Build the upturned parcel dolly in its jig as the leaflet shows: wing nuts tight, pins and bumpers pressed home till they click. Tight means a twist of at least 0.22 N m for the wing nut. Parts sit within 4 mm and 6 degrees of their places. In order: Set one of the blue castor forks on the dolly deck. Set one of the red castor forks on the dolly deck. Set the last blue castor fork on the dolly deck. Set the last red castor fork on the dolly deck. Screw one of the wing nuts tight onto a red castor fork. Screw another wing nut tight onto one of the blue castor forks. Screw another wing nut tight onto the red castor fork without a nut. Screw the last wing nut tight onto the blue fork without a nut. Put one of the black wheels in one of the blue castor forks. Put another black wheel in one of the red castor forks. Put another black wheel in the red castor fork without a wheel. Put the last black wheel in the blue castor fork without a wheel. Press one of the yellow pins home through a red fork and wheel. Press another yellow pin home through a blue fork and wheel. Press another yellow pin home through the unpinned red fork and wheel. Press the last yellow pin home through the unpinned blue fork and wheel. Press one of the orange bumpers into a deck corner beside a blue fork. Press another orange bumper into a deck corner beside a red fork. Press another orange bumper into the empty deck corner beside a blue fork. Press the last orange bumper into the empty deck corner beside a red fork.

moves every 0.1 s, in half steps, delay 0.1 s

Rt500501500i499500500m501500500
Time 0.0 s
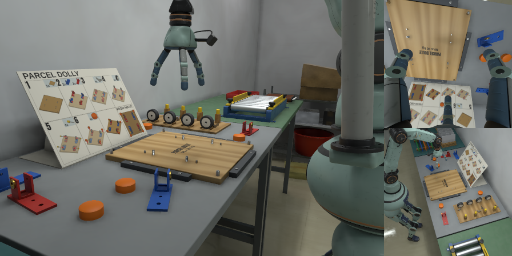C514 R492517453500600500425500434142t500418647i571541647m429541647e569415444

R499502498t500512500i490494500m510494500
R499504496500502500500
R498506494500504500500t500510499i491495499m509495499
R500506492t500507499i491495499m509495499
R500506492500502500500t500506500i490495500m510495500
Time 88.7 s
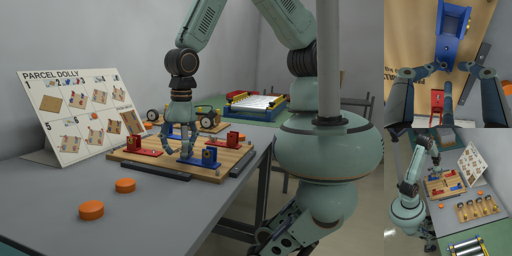C514 R495566447500600500428500431046t500470647i527515646m473516646e536432473

R511500461
R490500459
R471500467
R462500486
R459500504t500504499
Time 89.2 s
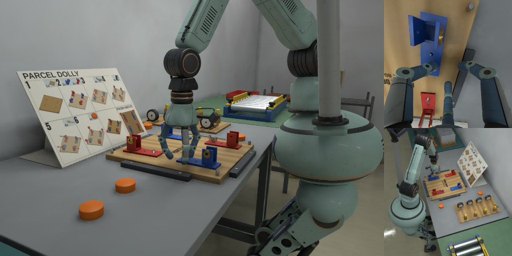C514 R494566438501600501428501431048t500466647i527515646m473516646e536434468

R471500509t500505499
Rt500505499
hold
hold
R515488510499498502500
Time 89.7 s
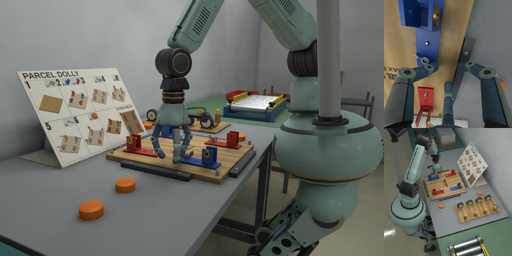C514 R489566439500600500428501431045t500471646i527515646m473516646e534436469

R527482521
R522496539t500498500
R512516547
R517516522
R529508493t500499500
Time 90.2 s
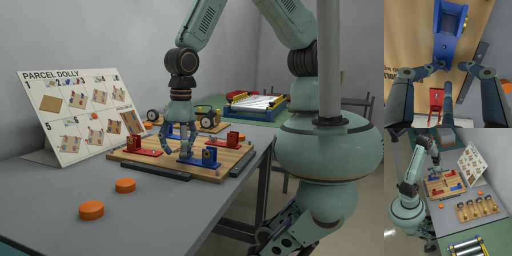C514 R493566447499600500428499430045t500470646i527515646m473516646e536432473

R526502469
R513500461
R490500461
R472500469t500501500
R460500485t500502500
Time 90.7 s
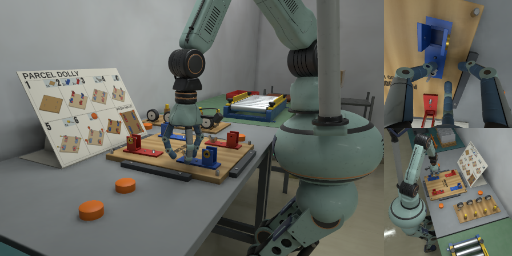C514 R496567439499600500429500430048t500467647i527515646m473516646e537432469

R459498504t500503500
R487488519t500504500
R514480525t500504499
R516494541
R510514547
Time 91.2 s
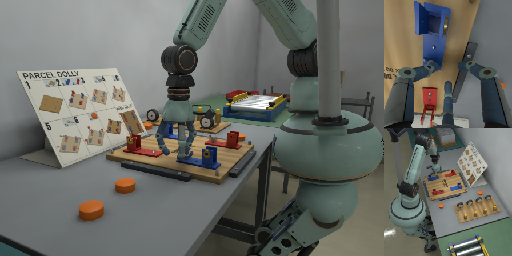C514 R492564442499600500428499430045t500470647i527515646m473516646e536433470

R516518525t500499500
R529508493
R526500469
R515500460t500499500
R492500461
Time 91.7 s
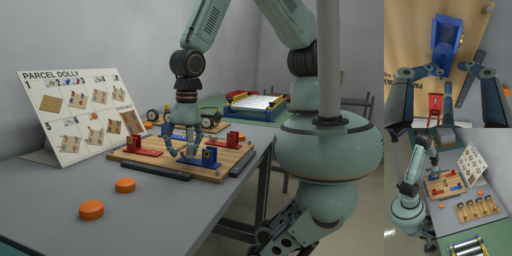C514 R497567443499600500429499430047t500468647i527515646m473516646e537432471

R472500469t500501500
R461500487
R459498504t500501500i495498500m504497500
R478486517500496500500t500503499i498499500m502499500
R501474525500492500500t500507498i494497498m506496498
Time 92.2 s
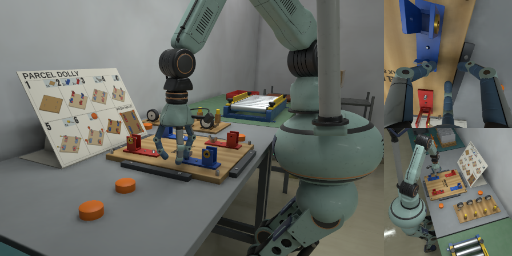C514 R490566439500600500429500430046t500466647i525514647m475515646e535435468

R515478531t500511497i490495496m509494496
R521490535t500509498i490494496m510494496
R523496537t500507498i492495497
R522498533t500500502i502501503m498501503
R514498519t500499503i503502504m497502504
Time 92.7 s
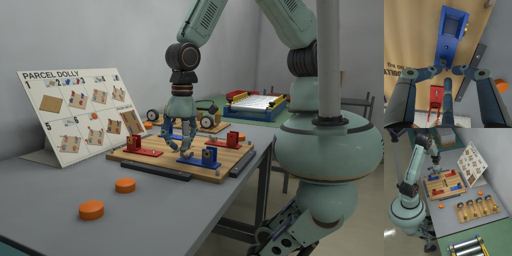C514 R495563447500600500431500428021t500479644i514508643m485509642e538430474

Rt500500502
Rt500501500i499499500m501499500
R500502500t500506498i493496497m507496497
Rt500501500i501500500m500500501
Rm498501501
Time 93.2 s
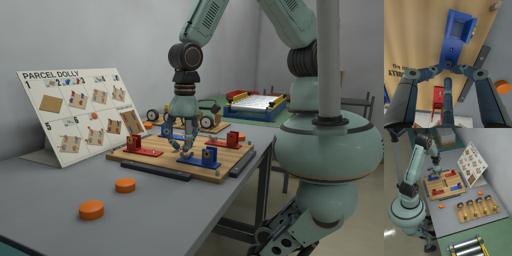C514 R496562449500600500431500428020t500481646i515508645m485509645e539429475

hold
hold
R499510502500518500500
R499518504500536500500
R501520504500542500500
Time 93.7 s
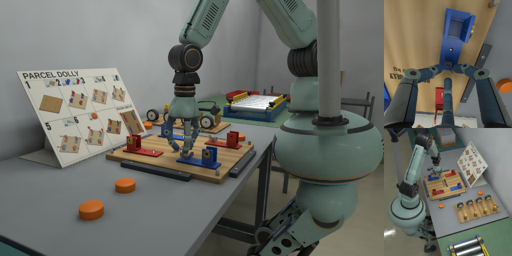C514 R496564449500600500425500434026t500479646i518510646m482510646e538429475

R501518504498544501500
R503512503500552500500
R503504503500562500500
R505500503500566500500
R506500505500566500500
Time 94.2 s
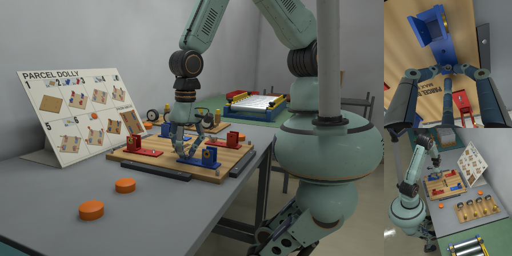C514 R496567450500600500402500479026t500479646i519510646m481510646e537431475

R505500503500564500500
R505500503500566500500i498501500
R506500500500566500500
R506500500500566500500t500499501i497501500
R506500498500566500500i496501499
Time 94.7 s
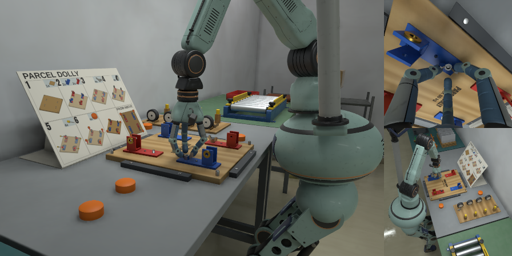C514 R498567451499600500408499539027t500480646i521510647m481510646e537431475

R506500498498568501500t500498501i495501499
R503500497498566501500i494501499
R503500497500562500500i492501498
R501500496500550500500i491502498
R499500496500534500500t500497500i489502498
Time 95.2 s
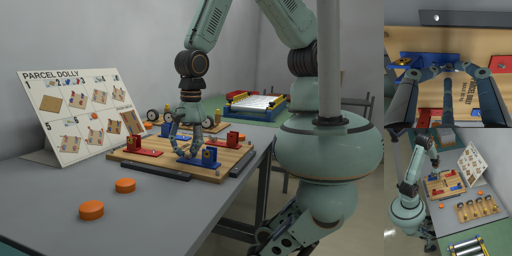C514 R500567451499600500445500584029t500480646i525509648m481510646e538430475

R496500495500526500500i488502497
R498500501500492500500t500496501i487502497
Ri485502496
Rt500496501i485502496
Ri485503496
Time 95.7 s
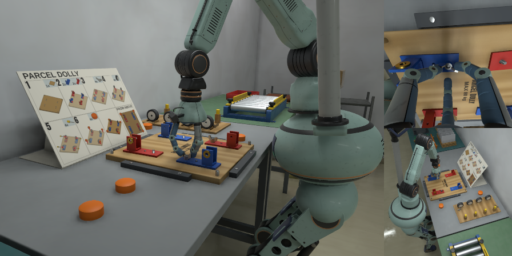C514 R500567451499600500449500586028t500479646i523509647m481510646e538430475

Rt500496501i484503496
R500500500500492500500
R498500501500470500500i483504495
R497500503500456500500i483504495
R497498505500454500500
R497492505500466500500t500499501
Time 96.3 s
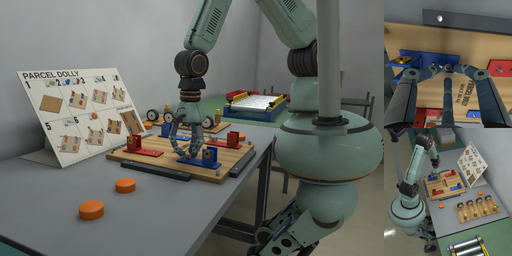C514 R499567451499600499433500574028t500477647i518511647m481510646e538430475

R499478504500484500500t500502500
R503464510500500500500t500492499i501507497m490506500
R509454524502508499500t500479499i515514498m480512500
R513450544500516500500i527510501m481511500
R521458569499524498500t500487500i524504503
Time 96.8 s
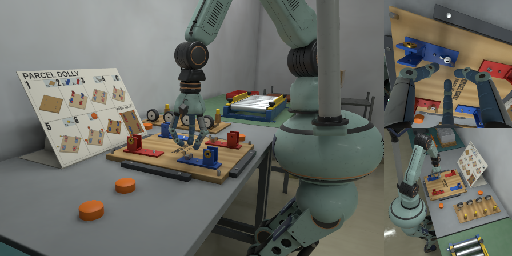C514 R500560454499600500424499565042t500468647i515519644m474515647e543425478

R528470594499532498500i515499502
R534484609502536499500
R537492616502536499500i503499500
R538496620502536499500
R536496621502538499500
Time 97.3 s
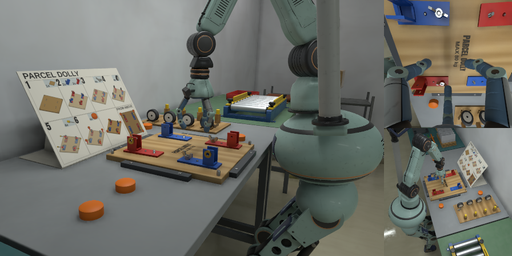C514 R507553479499600499446500584074t500455647i538523646m461522647e553417492

R536496621501538498500
R536494621501536498500
R538494622502536499500
R538496622502538499500
R535496619502538499500
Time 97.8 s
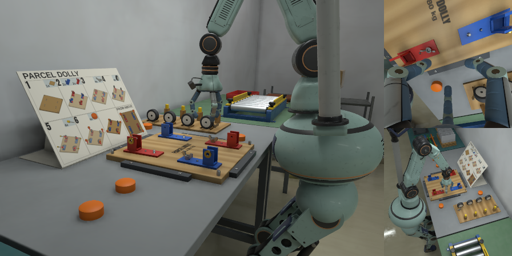C514 R517551512500600499478501598074t500455647i539523646m461522647e561414504

R536496621504536499500
R536496621504536499500
R535500617501536498500
R532512607501536498500
R526528588504534499500
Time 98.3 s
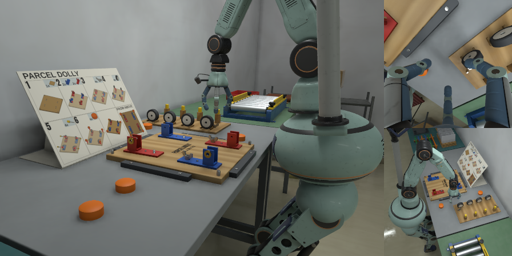C514 R527551544500600499513501599074t500455647i539523646m461522647e564415515

R518542561504526499500
R511546536502518499500
R503542516502510499500
R499530504502506499500
R500514500
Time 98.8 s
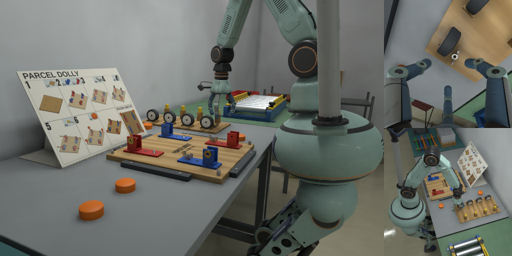C514 R532560559500600500534500594074t500455647i539523646m461522647e559422527

hold
hold
hold
hold
R500506500500494500500
R500514500500488500500
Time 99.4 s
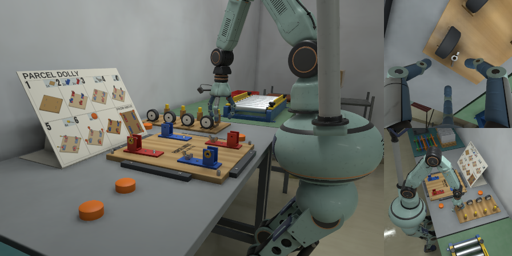C514 R532562559500600500535500594074t500455647i539523646m461522647e558423527

R501526502500482500500
R499534502500480500500
R499532502500484500500
R500526500
R502516499500496500500
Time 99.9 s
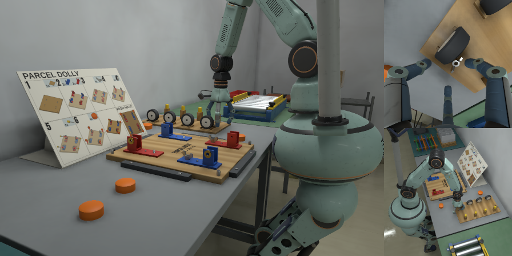C514 R531569559500600500521500598074t500455647i539523646m461522647e554427531

R500510500t500505500i496498500m504498500
R500508500
R499506498t500506500i496498500m504498500
R500504500t500506500i496498500m504498500
R500502500t500506500i496498500m504497500
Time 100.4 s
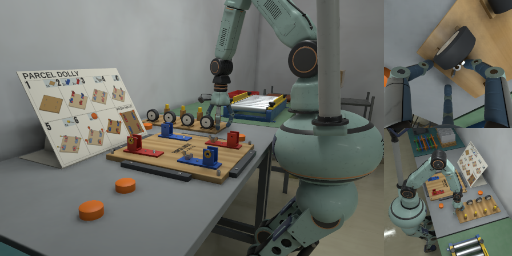C514 R531572559500600500519500598066t500460647i536521646m464521647e553429533

Rt500506500i496498500m504497500
Rt500506500i496498500m504497500
Rt500506500i496497500m504498500
Rt500506500i496497500m504498500
Rt500506500i496497500m504498500
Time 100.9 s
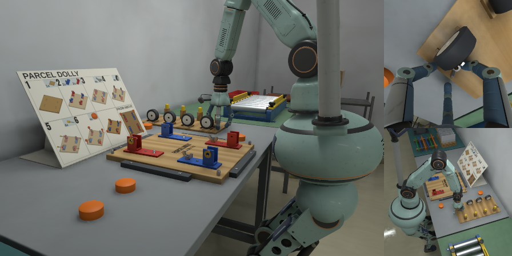C514 R531572559500600500519500598052t500469647i531518646m470517647e552429533

R498500501t500506500i496498500m504498500
Rt500506500i496498500m504498500
Rt500506500i496498500m504498500
Rt500506500i496498500m504498500
Rt500506500i496498500m504498500
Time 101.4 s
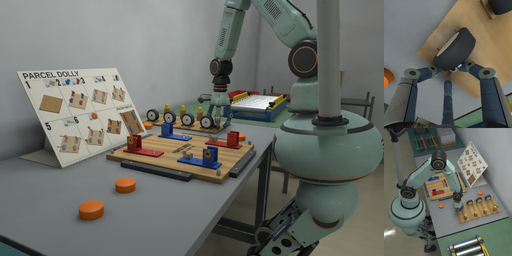C514 R531572559500600500519500598037t500478647i525515647m475514647e552429533

Rt500506499i496498500m504498500
Rt500506499i496497500m504497500
Rt500506500i496497500m504497500
R498500501i496497500m504497500
Rt500505500i495498500m505498500
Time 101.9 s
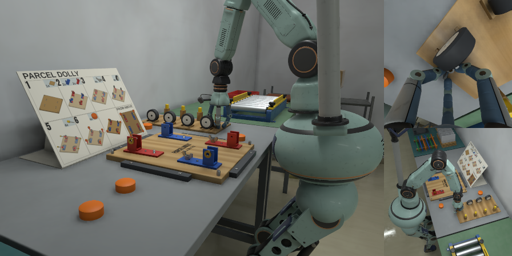C514 R531572559500600500519500598022t500487646i520511647m481511647e552430533

Rt500499500i500500499m505498500
Ri500500499m505498500
Rt500499499m505497500
Rm505497500
Rm505497500
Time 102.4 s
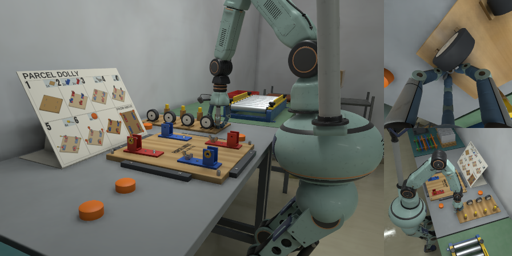C514 R531572559500600500519500598017t500487647i519511647m488507647e552430533

Rm505497500
Rm505497499
hold
Rt500504498i495497498m504497497
Rt500507496i491494496m507496495
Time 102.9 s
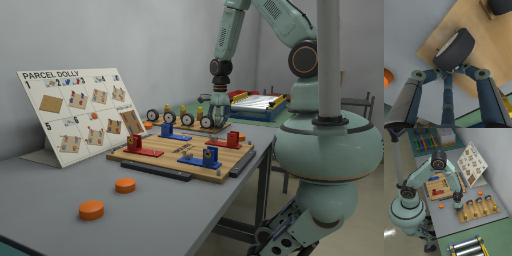C514 R531572559500600500519500598013t500487647i519511646m493504647e552430533

Rt500509496i489493495m509494494
Rt500509496m507495495
Rt500505498i495496498m503497498
R500498500t500502499i499499499m501499499
Rt500499500i501500500m499501500
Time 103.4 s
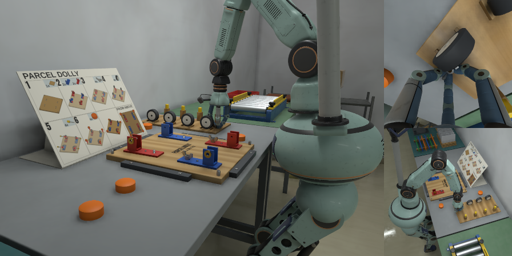C514 R531572559500600500519500598009t500488646i517511646m495504645e552430533

Rt500497500i503501500m497502500
Rt500495500i504502500m495502500
Rt500490500i508504500m486507501
Ri505503500m488506501
Rt500495500i501500500
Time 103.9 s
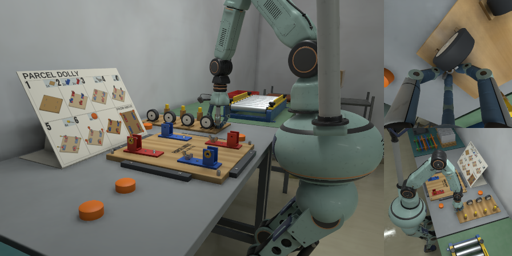C514 R531572559500600500519500598021t500482646i521513646m490507646e552429533

Ri496497500
R500498500m498501500
hold
R500498500
R500496500
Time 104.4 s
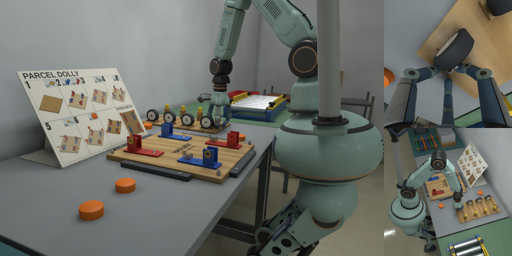C514 R531572559500600500519500598030t500477646i520512646m481512646e553429533

R500492500
R500488500
R500482500
R500474500
R500470500
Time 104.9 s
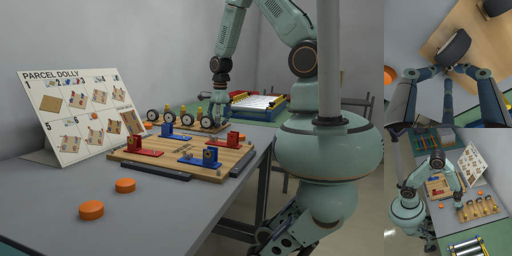C514 R531569559500600500519500598030t500477646i520511646m480512646e554427531

R500470500
R500478500
R500488500
R500494500
hold
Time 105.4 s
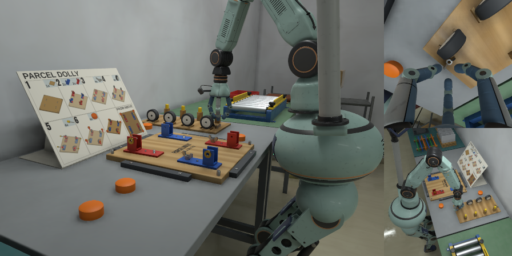C514 R531563559500600500519500598030t500477646i520511646m480512646e558423528

hold
hold
R501500498500506500500t500487500i511506500m489506500
R500500494500512500500t500485500i513508500m487507500
R502500491500520500500
R503500491500524500500
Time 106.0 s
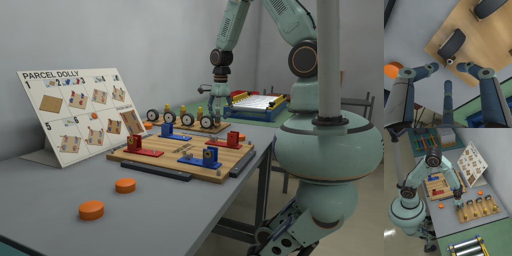C514 R531562559500600500523500597047t500467646i527516646m473516646e558423527

R504500493500522500500
R503500495500516500500
R501500498500508500500
hold
hold
